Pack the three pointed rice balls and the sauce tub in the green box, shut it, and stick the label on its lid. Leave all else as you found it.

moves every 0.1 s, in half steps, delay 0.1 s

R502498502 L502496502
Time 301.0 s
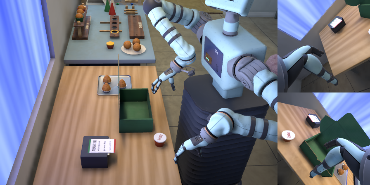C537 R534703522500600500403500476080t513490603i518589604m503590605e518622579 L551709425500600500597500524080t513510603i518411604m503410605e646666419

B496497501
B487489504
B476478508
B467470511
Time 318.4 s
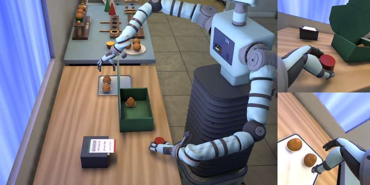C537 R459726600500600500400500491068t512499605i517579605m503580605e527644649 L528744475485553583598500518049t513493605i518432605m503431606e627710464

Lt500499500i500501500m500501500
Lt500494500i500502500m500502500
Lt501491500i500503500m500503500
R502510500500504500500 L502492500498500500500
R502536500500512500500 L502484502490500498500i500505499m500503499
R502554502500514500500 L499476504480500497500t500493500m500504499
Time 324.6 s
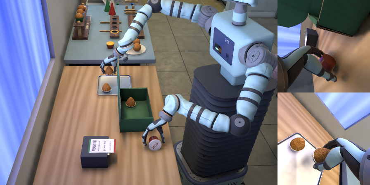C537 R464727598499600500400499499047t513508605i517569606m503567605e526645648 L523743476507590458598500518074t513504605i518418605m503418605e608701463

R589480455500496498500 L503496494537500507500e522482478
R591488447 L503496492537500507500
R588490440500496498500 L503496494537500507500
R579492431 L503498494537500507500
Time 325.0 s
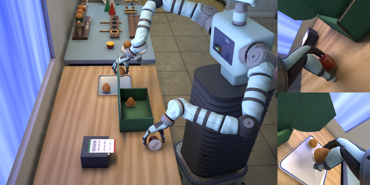C537 R482723587499600500400499497047t513508605i517569606m503567605e527638648 L523743476503599486598500518074t513504605i518418605m503418605e614697458

R567492418498498500500 L501496494537500509500
R552496410498496500500 L503498494537500509500
R539496405500496498500 L503498494537500507500
R535496403500496498500 L503498494537500507500
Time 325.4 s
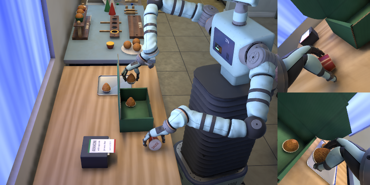C537 R495722569500600500400500494047t513508605i517569606m503567605e525637635 L523743475497599514598500518074t513504605i518418605m503418605e619696455

R533496402 L503498496537500507500
R533496402498498500500 L505500497537500507500
R531496404498496500500 L503498496537500509500
R526496423 L503498496537500509500
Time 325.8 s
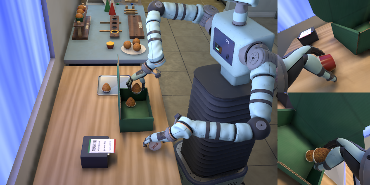C537 R503722546501600500400501492047t513508605i517569606m503567605e526639615 L524743475493591542598500518074t513504605i518418605m503418605e623696454

R520496447500498502500 L502500498537500507500
R511496471 L502500500535500506500
L502500500535500506500
L502500500530500505500
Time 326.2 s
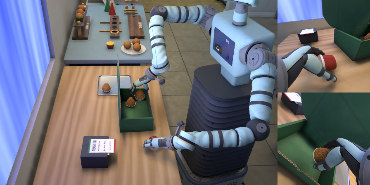C537 R506722536500600500400500491047t513508605i517569606m503567605e529641603 L524743474488575565598500518074t513504605i518418605m503418605e624700456

L502498500522500504500
L502498502512500502500
hold
hold
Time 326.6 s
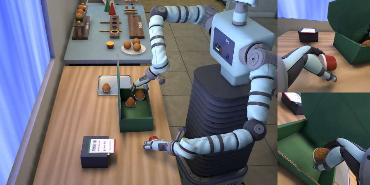C537 R506722536500600500400500491047t513508605i517569606m503567605e529641604 L523743474486564575598500518074t513504605i518418605m503418605e623704460

L502496502500500500500
hold
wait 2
L501496504
R501498504
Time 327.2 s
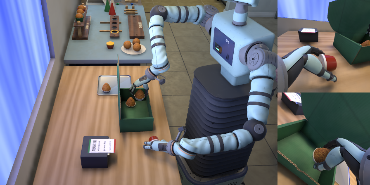C537 R506722536500600500400500491047t513508605i517569606m503567605e529641604 L523743474486564575598500518074t513504605i518418605m503418605e623704460

hold
hold
hold
R502512502 Lt500497500i500505500m500505500
R502532502
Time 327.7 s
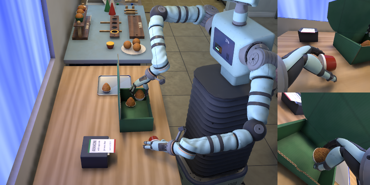C537 R506722536500600500400500491047t513508605i517569606m503567605e529641604 L523743475486564575598500518074t513504605i518418605m503418605e623704460

R500554502 Lt500497500i500505500
R500566502 Lt500497500i500505500m500505500
R502570502 Li500505500m500505500
R502564502 Lt500498500i500505500m500505500
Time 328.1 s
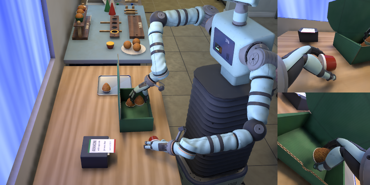C537 R506734536500600500400500491047t513508605i517569606m503567605e529649601 L523743475486564575598500518064t513500605i518424605m503423605e623704460

R501542504 Lt500498499i500505500m500505500
R504520503 Lt500498499i500505500m500505500
R502506502 Lt500497500i500505500m500505500
Lt500495500i500505500m500505500
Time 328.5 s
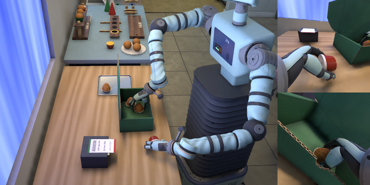C537 R506745536500600500400500491047t513508605i517569606m503567605e530657599 L523743475486564575598500518055t513497604i518430605m503430605e623704460

Lt500494500i500505500m500505500
Li500505500m500505500
Rt500504500i500498500 Lt500499500i500501500m500501500
Rt500501500i500499500m500499500 Lt500495500i500503499m500501499
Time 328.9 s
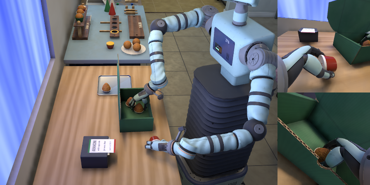C537 R506745536500600500400500491047t513508605i517569606m503567605e530657599 L523743475486564575598500518047t513494604i518434605m503434606e623704460

Rt500499500i500501500m500501500 Lt500492500i499503499m500501499
Rt500498500i500501500m500502500 Lt500491500i499505500m500503499
Rt500498500i500502500m500503500
Rt500498500i500503500m500503500 Lt500493500i500505500
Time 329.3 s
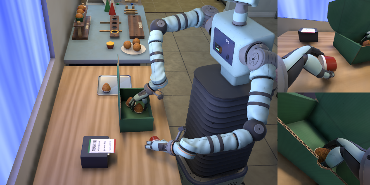C537 R506745536500600500400500491050t512507605i517570606m503568605e530657599 L523743475486564575598500518046t513493604i518434605m503434605e623704460

Rt500495500i500507500m500507500
Rt500495500m500507500
hold
hold
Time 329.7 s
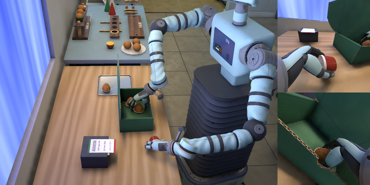C537 R506745536500600500400500491060t512503605i517576606m503575605e530657599 L523743475486564575598500518046t513493605i518435606m503435605e623704460

R502494502i500501500 L501494504
R502480502 L501482504
R502460502 L502466502496500499500
R501438504 L502442502484498497500
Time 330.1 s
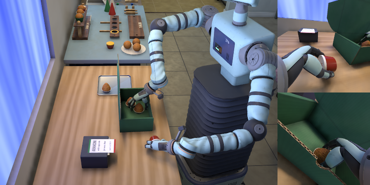C537 R506743536500600500400500491064t512501605i517577606m503577605e529656600 L523742475486564575598500518046t513493605i518435606m503435605e624704459

R501422504 L501422504474498496500
R500416512500498500500 L501414506469498492500
R498420524500496500500 L498416512467498492500
R486448554500492500500 L488428534469500492500
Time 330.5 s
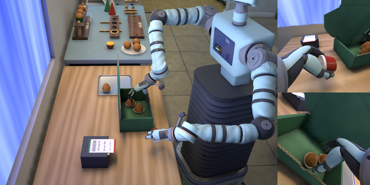C537 R505728537500600500400500490064t512501605i517577606m503577605e528644603 L523728475488577563598500519046t513493605i518435606m503435605e625691451

R477478585500486498500e482478590 L478446557473500493500
R472492599500484498500e484490601 L473470562471498493500
R474496601500484500500e492492602 L475488559469498492500
R476498599500484500500 L483496552467498492500
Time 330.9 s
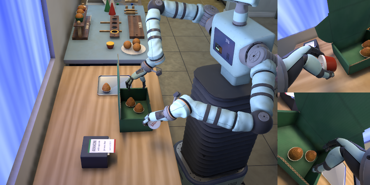C537 R501721553500600500402500481064t512501605i517577606m503577605e525637621 L519717484492590543598499520046t513493605i518435606m503435605e617682448

R476498599500484500500 L486498546467498492500
R474496599500484500500 L486498542467498492500
R471498598502484500500 L486500542465500492500
R456502588502482500500 L486500542465500492500
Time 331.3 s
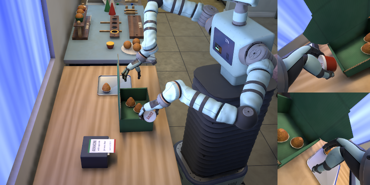C537 R495721575500600499405500468064t512501605i517577606m503577605e527635644 L515718493498598519597498522046t513493605i518435606m503435605e604681453

R439506569500480500500 L487500540465498492500
R422510529500480500500 L489502539465498492500
R412512493500480498500 L489502539465498492500
R410512468500482500500 L488502536467498494500
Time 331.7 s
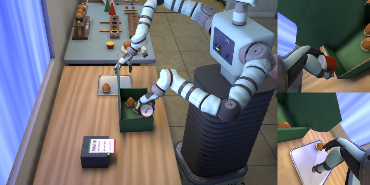C537 R482723589500600500411500454064t512501605i517577606m503577605e530637654 L512719502504600491597498524046t513493605i518435606m503435605e590680461

R412510456500484502500 L488502536467498494500
R430506461500488502500 L489502537465498492500
R452502471500492502500 L489500539467498492500
R478500484500496502500 L492498533473500493500
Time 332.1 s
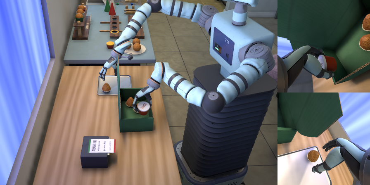C537 R463726582501600500417501444064t512501605i517577606m503577605e525642640 L509720509510593465597499526046t513493605i518435606m503435605e578679474

L496498522480500497500
L500498510490500498500
hold
hold
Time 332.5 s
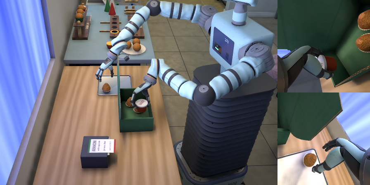C537 R459727580500600500418500442064t512501605i517577606m503577605e524645638 L507720513513586452596500526046t513493605i518435606m503435605e572679483

hold
hold
hold
L504496499
R507496497
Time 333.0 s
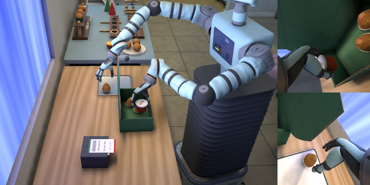C537 R459727580500600500418500442064t512501605i517577606m503577605e524645638 L507720513513587452597500526046t513493605i518435606m503435605e572679483

L504496499
hold
hold
R504522501t500498500i500502500m501503500 L504514501
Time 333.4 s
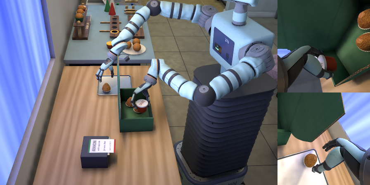C537 R460727579500600500418500442064t512501605i517577606m503577605e524645638 L508720513513587452597500526046t513493605i518435606m503435605e572679482

R504550501 L504534501
R504560499 L502554498
R504556499m500501500 L502566498
R504548499 L504568501
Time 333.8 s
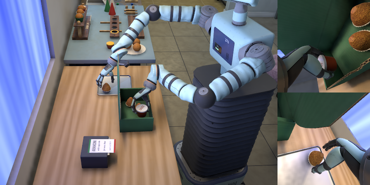C537 R460738579500600500418500442068t512499605i518579606m504580605e524652636 L508730513514586452596500526046t513493605i518435606m503435605e573683483

R506538501 L504562501
R506518501 L504542499
L504520501
L502506500
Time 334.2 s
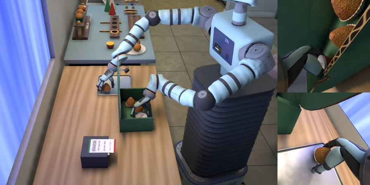C537 R460745579500600500418500442068t512499605i518579606m504580605e524658634 L508742513513586452596500526046t513493605i518435606m503435605e575688486

hold
R504496499
Lt502493500i500505499
Rt500502500i500499500m500497500 Lt501495500i500504499m500502500
Rt500504500i500497500m500495500 Lt500498500i500501500m500501500
